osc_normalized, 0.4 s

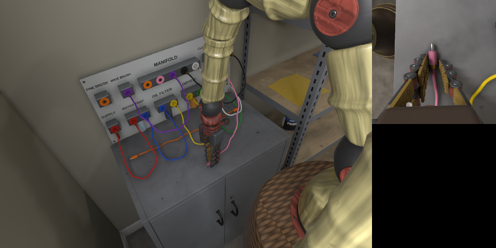R 482 81 21, -7 7 -99, 94 33 -5, 23. Base. Camera -45 309 781, 71 -19 -68, -36 -93 -11

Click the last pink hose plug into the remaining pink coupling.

[0.004, 0.000, -0.002, 0.000, 0.000, 0.000, 1.00, 0.000, 0.000, 0.000]
